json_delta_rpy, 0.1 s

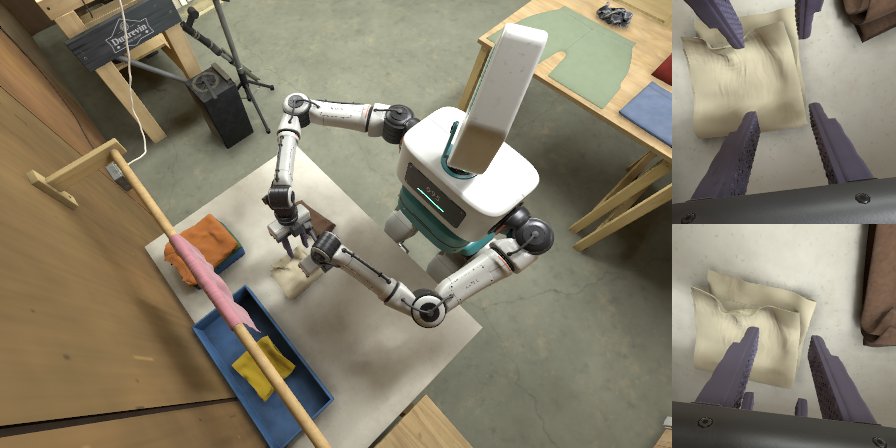R 486 -215 67, 10 22 -97, -99 -3 -11, 50. L 481 -126 68, 11 -20 -97, -99 -4 -11, 51. Base. Camera 611 214 1152, -24 -35 -91, -78 62 -4

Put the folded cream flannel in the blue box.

{"right": {"position": {"x": -0.2, "y": 0.0, "z": -5.4}}, "left": {"position": {"x": 0.0, "y": -0.1, "z": -5.4}, "rotation": {"roll": 0.0, "pitch": 0.0, "yaw": -0.3}}}
